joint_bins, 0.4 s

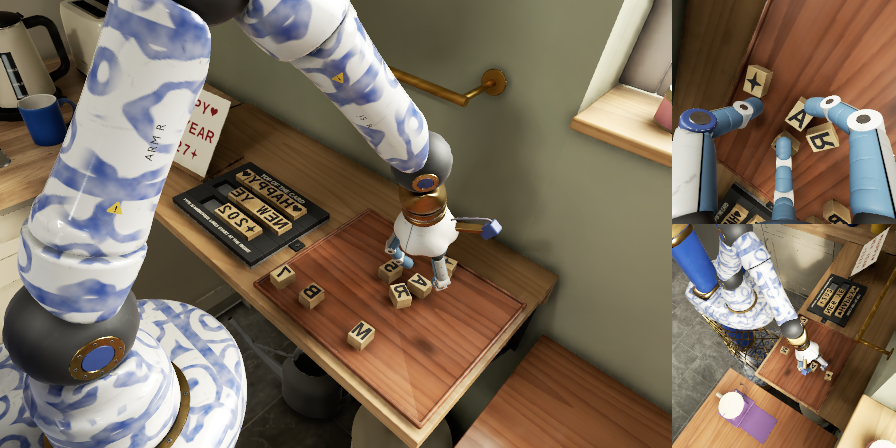R joints 3 24 -16 117 32 23 136, 531 -108 63, 34 0 -94, -94 0 -34, 48, tips 0 -32 147, 27 16 147, -28 16 147. Torso joints 583. Base. Camera 20 -359 605, 57 51 -65, 69 -72 4

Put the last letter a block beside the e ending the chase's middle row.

137 135 138 129 136 120 116 86 128 128 128 128 128 128 128 128 128 128 128 128 128
